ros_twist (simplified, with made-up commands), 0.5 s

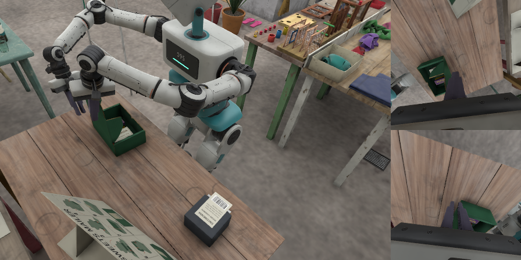R 521 -239 887, -2 37 -93, -98 -17 -4, 12. L 542 -2 1043, 7 -21 -97, 97 -20 12, 0. Base. Camera 774 745 1722, -50 -50 -71, -75 66 6

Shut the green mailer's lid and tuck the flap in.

right_twist: {linear: {x: 0.006, y: -0.002, z: -0.010}, angular: {x: 0.01, y: -0.01, z: 0.02}}
right_gripper: {position: 0.000}
left_twist: {linear: {x: -0.016, y: -0.145, z: 0.068}, angular: {x: 0.07, y: -0.12, z: -0.11}}
left_gripper: {position: 0.000}
cmd_vel: {linear: {x: 0.000, y: 0.000}, angular: {z: 0.000}}
